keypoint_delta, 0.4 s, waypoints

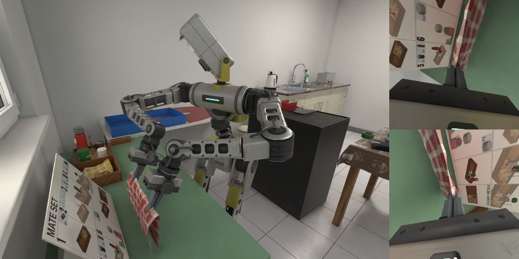R -240 444 636, -41 87 -26, -74 -49 -46, 2. L -141 444 476, -42 87 -25, 74 49 46, 2. Base. Camera 592, 0 35 94, 100 1 0

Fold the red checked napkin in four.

R495501502493497497500501502 L495501502501501501495496497 B500500500
